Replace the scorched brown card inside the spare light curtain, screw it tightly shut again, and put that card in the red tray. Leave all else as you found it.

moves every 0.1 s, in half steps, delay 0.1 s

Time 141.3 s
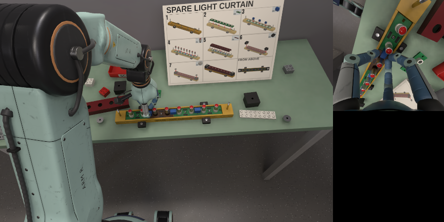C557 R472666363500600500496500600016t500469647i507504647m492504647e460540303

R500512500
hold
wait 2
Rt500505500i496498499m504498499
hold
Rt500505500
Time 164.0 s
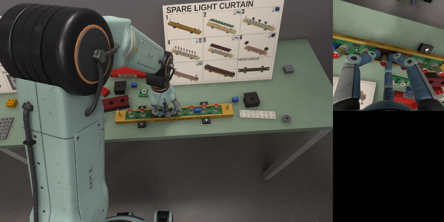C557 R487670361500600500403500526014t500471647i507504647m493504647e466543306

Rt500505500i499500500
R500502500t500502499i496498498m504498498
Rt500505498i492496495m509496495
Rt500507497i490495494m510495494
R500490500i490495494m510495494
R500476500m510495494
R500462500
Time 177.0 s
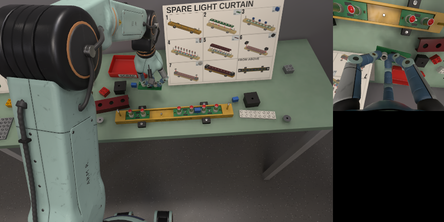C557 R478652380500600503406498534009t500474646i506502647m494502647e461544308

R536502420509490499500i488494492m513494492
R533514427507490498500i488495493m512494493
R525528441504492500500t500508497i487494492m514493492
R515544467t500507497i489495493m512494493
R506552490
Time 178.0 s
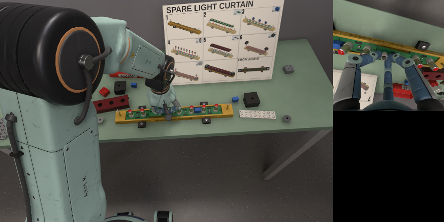C557 R487665361499599510404496526009t500474646i506502647m494502648e465539300

R500500500
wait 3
R500502500501492503500
R500506500502486505500
R500506500502490505500
R500504500
R500504500
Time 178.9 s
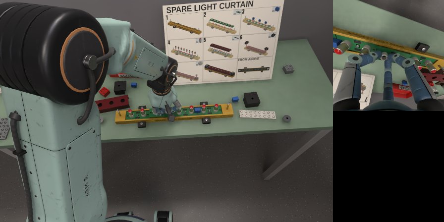C557 R487666361496599511402493520009t500474646i506502647m494502648e466539300

R500504500
R501504498
hold
hold
R499502497
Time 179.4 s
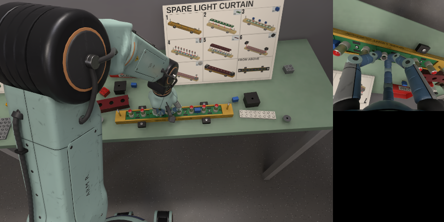C557 R487667361495599511402493520009t500474646i506502647m494502648e466540301

R500502500497500501500
R499502502494500500500
R500502504490500498500
R499502504487500499500
R500500504489500500500
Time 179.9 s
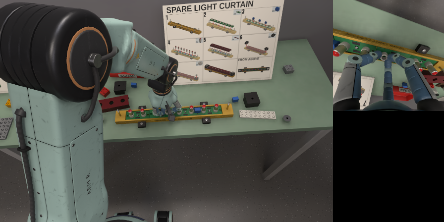C557 R487668361496600507402494520009t500474646i506502647m494502648e466541303

R500500504492500499500
R499500502494500500500
hold
hold
hold
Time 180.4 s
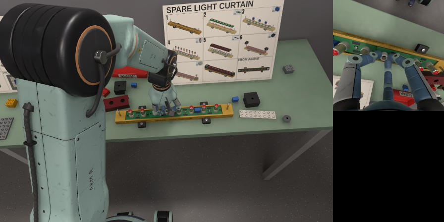C557 R487668361496600500402496520009t500474646i506502647m494502648e467542305

R500506500
R500512500
hold
hold
R500500500
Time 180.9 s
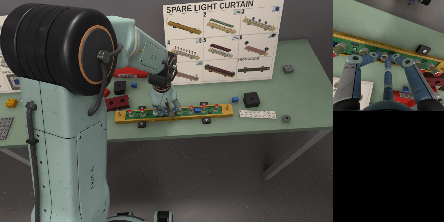C557 R487670361496600500402496520009t500474646i506502647m494502648e467543306

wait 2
Rt500494500i503503500m498503500
hold
Rt500495499m498503500
Rt500498500i502503500m498502500
Rt500501500i502504500m499501499
Ri502505500m500500499
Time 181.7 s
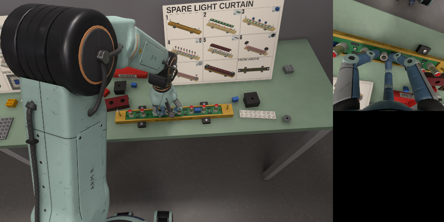C557 R487670361496600500402496520017t500468646i508503646m492505647e467543306

Rt500502500i503505501
Ri503505502
Ri500501501
Ri498497500
Ri499495500
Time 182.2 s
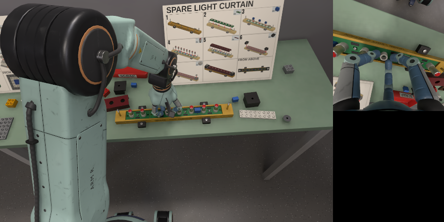C557 R487670361496600500402496520018t500471646i509508646m492505647e467543306

Ri500493500
Ri500494500
Ri501498500
R500498500i500503500
R500488500i500506501
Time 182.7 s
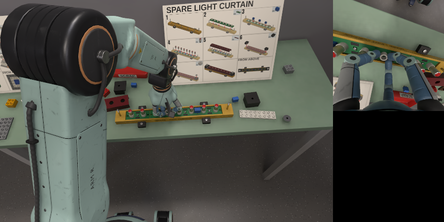C557 R487670361496600500402496520016t500471646i508501646m492505647e467543306

R499478502i500504501
R499472502
R498474499t500499501
hold
R500496500
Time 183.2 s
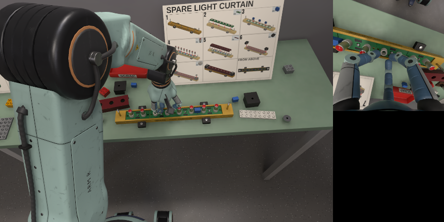C557 R486664361496600500402496520017t500470646i508505647m492505647e466541303

hold
hold
R500486500t500508500i511506500m489506500
R497470501
R483456504500508500500m491505500
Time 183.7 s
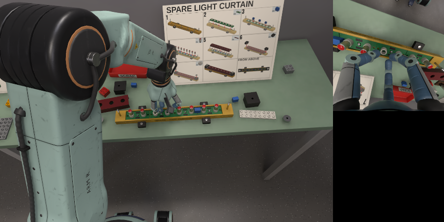C557 R486662361496600500402496520019t500471647i510506647m490506646e465540302

R461452511500516500500i504502500
R437468518498524499500t500501500
R420490524498532499500
R410498527498538499500
R408500526498538499500
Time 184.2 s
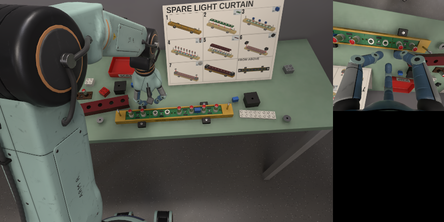C557 R473654365497600500408497538028t500478647i519511647m481511646e460537298

R408502526500538500500
R407500528500538500500
R407500528500538500500
R405500527500540500500
R405500527500540500500
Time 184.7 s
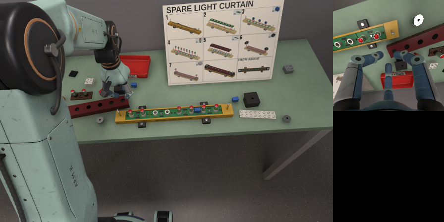C557 R448653373498600500427499569028t500478647i519511647m481511647e451539302

R408500526499538502500
R405502527499538502500
R405500527500538500500
R408500526500538500500
R406500525500540500500
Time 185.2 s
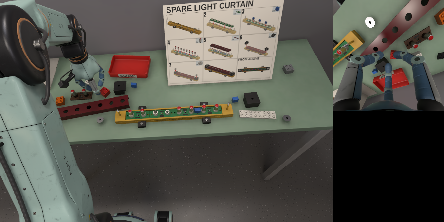C557 R421654380499600500457500590028t500478647i519511647m481511647e441545309

R407500528502540501500
R410504527502536501500
R425522520500530500500
R445540515500524500500
R471542508
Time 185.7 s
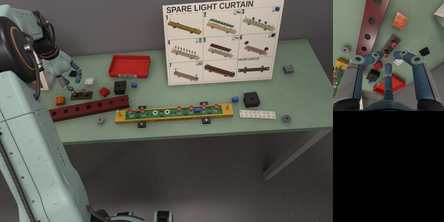C557 R397655387500600500491500600028t500478647i519511647m481511647e430554316

R492534503
R500520500502500501500
hold
hold
hold
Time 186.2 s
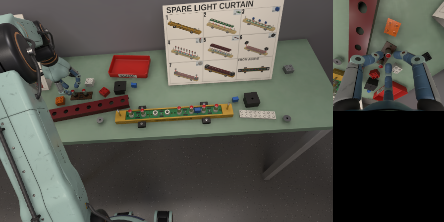C557 R393663388500600500496500600028t500478647i519511647m481511647e427558319

hold
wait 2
R500510500
R500522500
R500526500
R500522500
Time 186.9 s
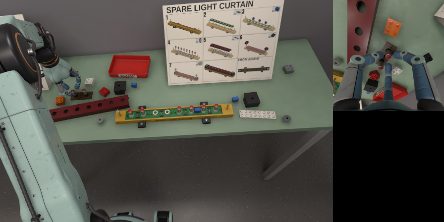C557 R393665388500600500496500600028t500478647i519511647m481511647e427559320

R500514500
hold
hold
hold
Rt500505500i495497500m504498500
hold
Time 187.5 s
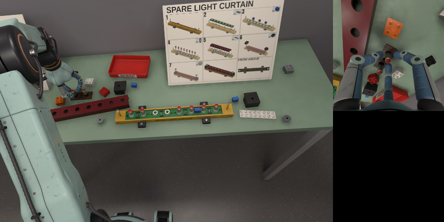C557 R393668388500600500496500600028t500478647i519511647m481511647e426560321

Rt500505500i495497500m504498500
Rt500505500i495497500m504497500
Rt500505500i495497500m504497500
Rt500505500i495497500m504497500
Rt500501499i498498498m502499499
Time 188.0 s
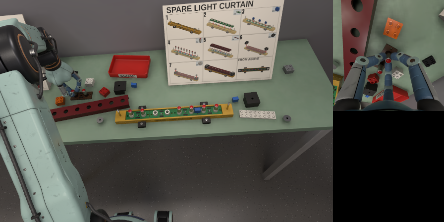C557 R393668388500600500496500600013t500486647i512507648m486508647e426560321

Rt500504498i494496496m506497497
Rt500506497i492495495m508496496
Rt500506497m507496496
R500492500
R500480500
